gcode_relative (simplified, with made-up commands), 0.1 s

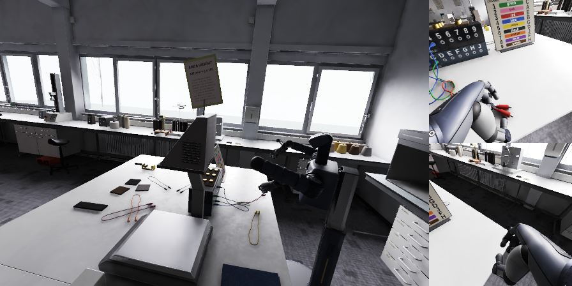R 459 -360 223, 31 37 -88, 64 -76 -10, 7, tips 18 32 107, 18 63 108, 7 44 74, -10 40 66, -22 39 60. L 383 -13 48, 13 -45 -88, -94 -35 5, 28, tips 16 -17 109, 16 -77 110, 7 -44 74, -10 -40 66, -22 -39 60. Base. Camera 58 1349 761, 51 -82 -25, -84 -54 7

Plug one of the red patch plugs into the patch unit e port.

T1 G91 G1 X0.0 Y0.0 Z0.0 A0.0 B0.0 C0.0 S6.7
T2 G91 G1 X-6.7 Y-8.6 Z-1.0 A-0.2 B1.1 C0.0 S36.2
